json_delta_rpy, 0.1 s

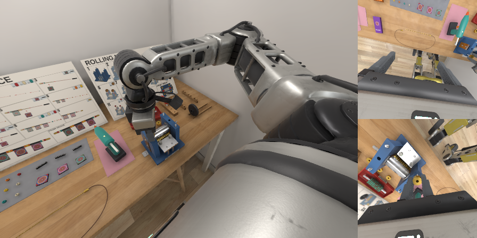R 336 -132 152, 0 0 -100, -87 50 0, 21. L 342 207 351, 0 0 -100, 0 -100 0, 110. Base. Head -40 46. Camera 102 -52 462, 53 -45 -72, -64 -77 0

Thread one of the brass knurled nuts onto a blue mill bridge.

{"right": {"position": {"x": 0.3, "y": -0.2, "z": -0.8}, "grip": 0.00}}
